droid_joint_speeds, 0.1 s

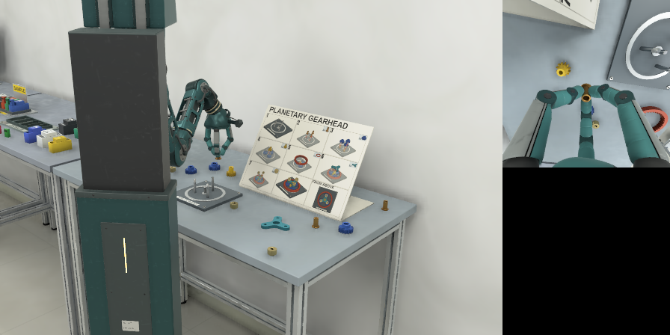R joints 14 19 113 -27 -99 -148, 472 -149 104, 1 -1 -100, -53 85 -1, 9, tips 0 -13 152, 11 6 151, -11 6 151. Torso joints 710. Base. Camera -1446 -425 745, 94 8 -34, 8 -100 1

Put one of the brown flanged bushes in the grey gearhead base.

[0.19, -0.47, 0.76, 0.00, -0.32, -0.08, 1.00, 0.000, 0.000, 0.000, 0.000, 0.000, 0.000, 0.000, 0.000, 0.000, 0.000, 0.000, 0.000, 0.00]
